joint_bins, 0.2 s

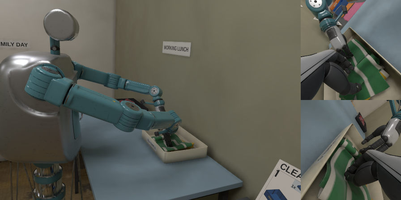R joints 72 5 -81 43 100 -45 -71, 596 26 24, 25 5 -97, 2 100 6, 0, tips 14 46 123, 21 51 125, 5 48 124. L joints 75 29 -78 66 93 -58 -49, 580 142 68, 7 10 -99, -24 97 9, 41, tips 15 -19 124, 21 -75 126, 4 -74 125. Torso joints 348. Base. Camera 223 -1057 551, 22 94 -24, 97 -22 5

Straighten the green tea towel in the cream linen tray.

128 131 129 131 128 127 128 0 128 128 128 128 128 128 128 128 128 128 128 128 128 128 128 128 107 128 128 128 128 128 128 128 128 128 128 128 128 128
